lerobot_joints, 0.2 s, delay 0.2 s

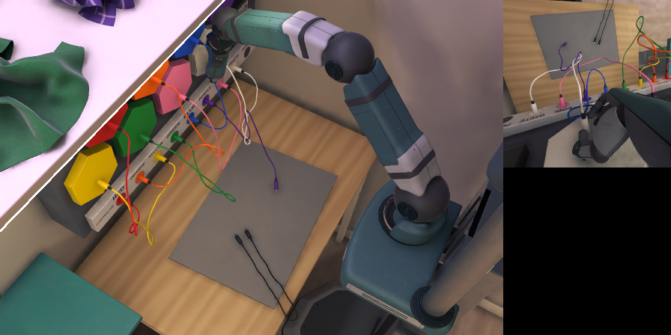R joints 13 40 76 43 -136, 718 -182 444, 59 -56 -58, -19 61 -77, 14, tips 17 26 107, 17 68 107, 7 43 74. Torso joints 836. Base. Camera 95 681 1493, 27 -48 -83, -86 -51 1
{"j1.pos": 12.6, "j2.pos": 39.9, "j3.pos": 75.5, "j4.pos": 43.0, "j5.pos": -136.2, "grip.pos": 15, "thumb_x.pos": 17.1, "thumb_y.pos": 26.5, "thumb_z.pos": 106.8, "index_x.pos": 17.4, "index_y.pos": 67.9, "index_z.pos": 107.5, "middle_x.pos": 6.5, "middle_y.pos": 43.1, "middle_z.pos": 73.7, "t1.pos": 836.2, "forward.pos": 0.0, "left.pos": 0.0, "turn_left.pos": 0.0}

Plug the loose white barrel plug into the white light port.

{"j1.pos": 12.5, "j2.pos": 39.2, "j3.pos": 76.2, "j4.pos": 43.0, "j5.pos": -136.1, "grip.pos": 17, "thumb_x.pos": 17.0, "thumb_y.pos": 24.7, "thumb_z.pos": 106.3, "index_x.pos": 17.4, "index_y.pos": 68.5, "index_z.pos": 107.6, "middle_x.pos": 6.5, "middle_y.pos": 43.2, "middle_z.pos": 74.3, "t1.pos": 836.2, "forward.pos": -0.1, "left.pos": 0.0, "turn_left.pos": 0.0}
